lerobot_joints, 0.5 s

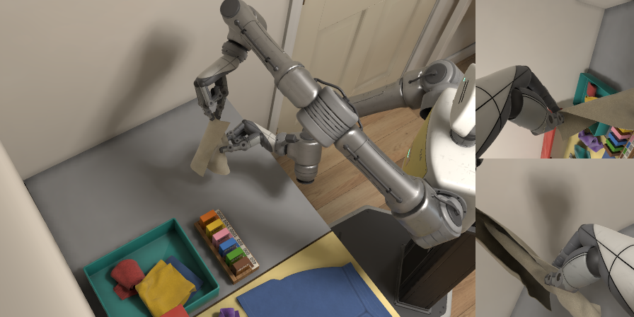R joints 47 7 -56 110 -30 -91 144, 642 97 196, 75 63 -22, 64 -76 1, 0, tips 17 42 135, 18 58 136, 7 49 68, -11 47 60. L joints 128 24 -113 51 -93 112 -129, 664 117 361, -33 61 -72, -82 -56 -9, 0, tips 18 -45 133, 18 -59 134, 7 -49 67, -11 -46 60. Torso joints 577. Base. Camera 452 919 1504, 9 -52 -85, -96 -26 6
{"right_j1.pos": 47.0, "right_j2.pos": 7.4, "right_j3.pos": -55.8, "right_j4.pos": 109.8, "right_j5.pos": -29.8, "right_j6.pos": -91.2, "right_j7.pos": 143.8, "right_grip.pos": 0, "right_thumb_x.pos": 17.0, "right_thumb_y.pos": 41.5, "right_thumb_z.pos": 135.1, "right_index_x.pos": 17.9, "right_index_y.pos": 57.5, "right_index_z.pos": 136.2, "right_middle_x.pos": 7.2, "right_middle_y.pos": 48.7, "right_middle_z.pos": 67.6, "right_ring_x.pos": -10.6, "right_ring_y.pos": 46.8, "right_ring_z.pos": 60.3, "left_j1.pos": 128.2, "left_j2.pos": 23.6, "left_j3.pos": -113.1, "left_j4.pos": 51.0, "left_j5.pos": -93.1, "left_j6.pos": 112.5, "left_j7.pos": -129.1, "left_grip.pos": 0, "left_thumb_x.pos": 17.7, "left_thumb_y.pos": -45.1, "left_thumb_z.pos": 133.3, "left_index_x.pos": 17.7, "left_index_y.pos": -58.5, "left_index_z.pos": 134.5, "left_middle_x.pos": 7.3, "left_middle_y.pos": -49.0, "left_middle_z.pos": 67.4, "left_ring_x.pos": -10.9, "left_ring_y.pos": -46.2, "left_ring_z.pos": 60.2, "t1.pos": 576.7, "forward.pos": 0.0, "left.pos": 0.0, "turn_left.pos": 0.0}

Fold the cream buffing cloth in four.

{"right_j1.pos": 48.5, "right_j2.pos": 12.5, "right_j3.pos": -53.9, "right_j4.pos": 115.4, "right_j5.pos": -21.4, "right_j6.pos": -90.8, "right_j7.pos": 134.8, "right_grip.pos": 0, "right_thumb_x.pos": 19.4, "right_thumb_y.pos": 62.1, "right_thumb_z.pos": 127.4, "right_index_x.pos": 21.5, "right_index_y.pos": 35.9, "right_index_z.pos": 127.3, "right_middle_x.pos": 7.2, "right_middle_y.pos": 47.9, "right_middle_z.pos": 68.2, "right_ring_x.pos": -10.6, "right_ring_y.pos": 46.1, "right_ring_z.pos": 60.6, "left_j1.pos": 130.8, "left_j2.pos": 27.1, "left_j3.pos": -114.8, "left_j4.pos": 56.8, "left_j5.pos": -88.2, "left_j6.pos": 107.3, "left_j7.pos": -126.5, "left_grip.pos": 0, "left_thumb_x.pos": 18.7, "left_thumb_y.pos": -59.0, "left_thumb_z.pos": 127.8, "left_index_x.pos": 20.0, "left_index_y.pos": -44.4, "left_index_z.pos": 128.6, "left_middle_x.pos": 7.2, "left_middle_y.pos": -49.1, "left_middle_z.pos": 67.4, "left_ring_x.pos": -10.9, "left_ring_y.pos": -45.7, "left_ring_z.pos": 60.4, "t1.pos": 576.5, "forward.pos": 0.0, "left.pos": 0.0, "turn_left.pos": 0.0}
